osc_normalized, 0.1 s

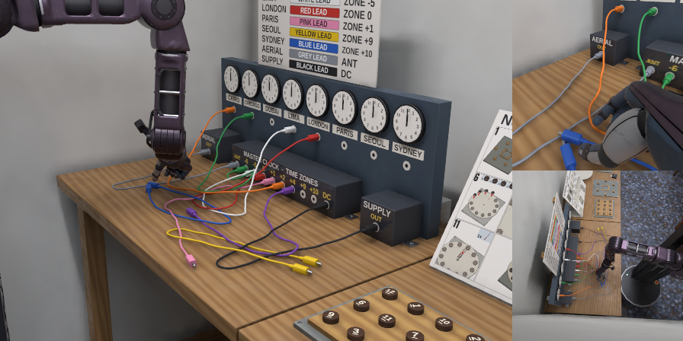R 206 -498 41, 54 33 -77, 52 -85 0, 15, tips 12 21 105, 13 59 105, 6 37 62, -8 34 55, -18 33 50. Base. Camera -1140 -176 492, 88 -37 -31, -39 -92 0

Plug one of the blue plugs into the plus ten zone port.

[0.005, -0.001, -0.037, 0.000, 0.000, 0.000, 0.80, -0.001, 0.012, -0.004, 0.000, -0.010, -0.001, 0.000, 0.000, 0.000, 0.000, 0.000, 0.000, 0.000, 0.000, 0.000, 0.000, 0.000, 0.000]
